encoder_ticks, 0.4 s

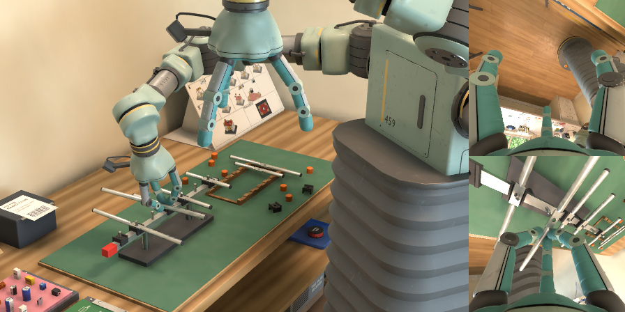R joints 84 45 -99 89 -131 118 -31, 474 -327 138, -27 -19 -94, -77 -55 33, 6, tips 0 -16 148, 7 5 148, -7 5 147. L joints 132 29 -108 67 -109 136 -104, 526 227 535, 0 0 -100, 0 -100 0, 142, tips 0 82 147, 71 -41 147, -71 -41 147. Torso joints 486. Base. Camera 911 1122 906, -35 -85 -40, -92 38 1
3005,2555,926,3058,561,3392,1698,6,0,-16,148,7,5,148,-7,5,147,3548,2373,816,2811,810,3595,868,142,0,82,147,71,-41,147,-71,-41,147,486,0,0,2048

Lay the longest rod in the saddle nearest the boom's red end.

3014,2358,911,2761,592,3393,1600,0,0,-6,143,6,-1,146,-4,-2,144,3549,2374,817,2814,810,3596,870,142,0,82,147,71,-41,147,-71,-41,147,486,0,0,2048
